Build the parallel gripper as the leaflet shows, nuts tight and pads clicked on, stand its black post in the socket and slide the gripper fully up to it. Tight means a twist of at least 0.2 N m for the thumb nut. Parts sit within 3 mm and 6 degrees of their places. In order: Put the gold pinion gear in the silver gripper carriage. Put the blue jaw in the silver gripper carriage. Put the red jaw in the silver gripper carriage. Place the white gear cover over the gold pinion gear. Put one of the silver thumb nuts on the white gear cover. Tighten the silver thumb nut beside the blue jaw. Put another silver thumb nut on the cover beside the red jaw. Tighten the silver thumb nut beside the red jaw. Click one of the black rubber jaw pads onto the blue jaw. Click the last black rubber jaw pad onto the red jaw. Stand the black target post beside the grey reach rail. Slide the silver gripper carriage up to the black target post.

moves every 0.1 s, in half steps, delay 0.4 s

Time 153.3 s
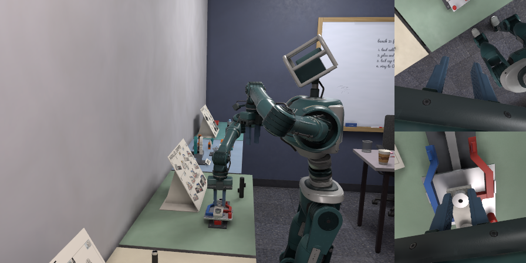C511 R526664634501600501599499488025e555581698 L555587608500600500579500561036e564551536

hold
hold
R492500502499500503500
hold
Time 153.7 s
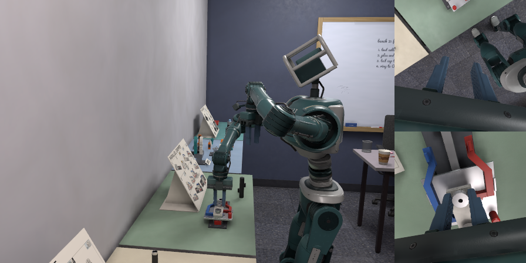C511 R526664634501600501599499484025e555581698 L555587608500600500579500561036e564551536

hold
hold
R491500500499500503511
hold
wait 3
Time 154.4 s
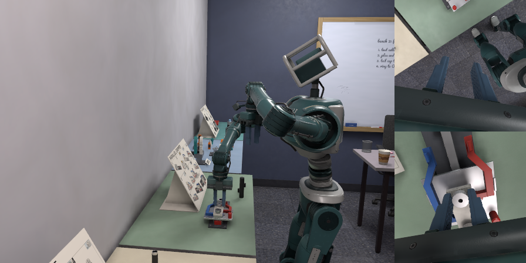C511 R525664634500600501599500483031e555581698 L555587608500600500579500561036e564551536

hold
R500480500
R502460508500496500503
R506456539499484507500
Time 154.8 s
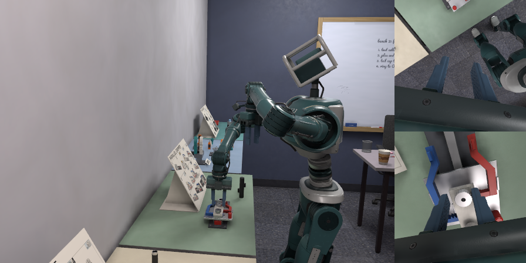C511 R525664634500600500599500483036e554581698 L555587608500600500579500561036e564551536

R513468576496472515500e494448592
R515482599494466521500
R518494605494464521500
R519502607497464521500
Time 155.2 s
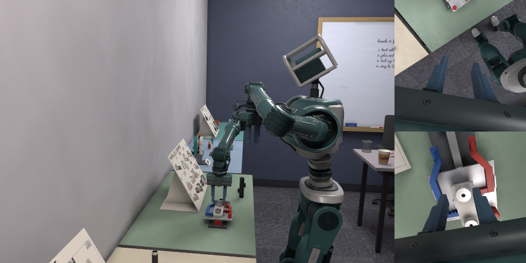C511 R525659635499600500599501486039e554578699 L555587608500600500579500561036e564551536

R519504602500464522500e535498617
R522506603502464521500e549524623 Le499506503
R526506603506464517500e560534618
R529504604512464512500e563520601
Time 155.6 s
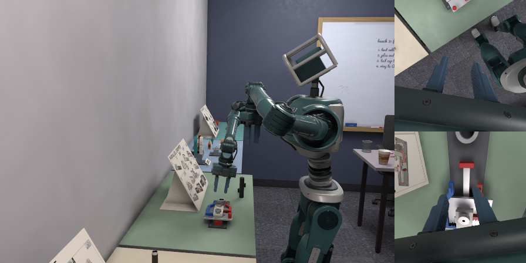C511 R528656658481598494597519513039e556567727 L555587608500600500579500561036e564551536

R536506605517466507500e557494579
R539508603519468502500
R543506601520466499500e561490566
R549506596521466497500e572502565
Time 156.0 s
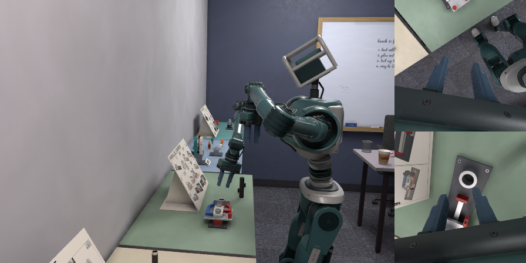C511 R531657678471595491588531536039e564571746 L555587608500600500579500561036e564552536

R557508597520466495500e580506563
R559508593521468492500e584508557
R560508591520466490500e590512552
R562508590519466493500e602514548
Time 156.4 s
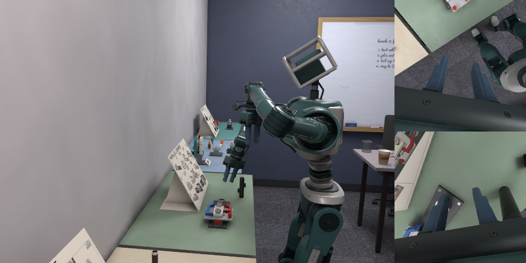C511 R540658700470595497575525561039e577569762 L555587608500600500579500561036e564552536

R561512588515466495500e616516546
R560514586513464498500e622510536
R556520582512466501500e616506523
R542530564510472502500
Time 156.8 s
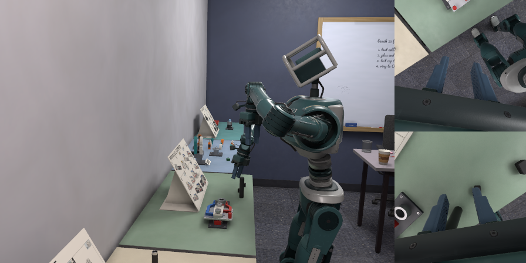C511 R552660720475597505559511580039e595571775 L555587608500600500579500561036e564552536

R527536542505478502500
R512526521503488501500
hold
hold
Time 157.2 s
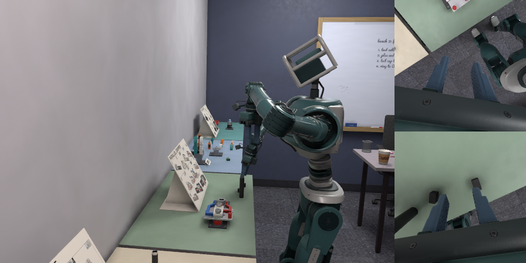C511 R565664740474596509536501593039e624574783 L555587608500600500579500561036e564552536

hold
hold
R493524508500496500500
R486548513500494500500
R488556512500494500500
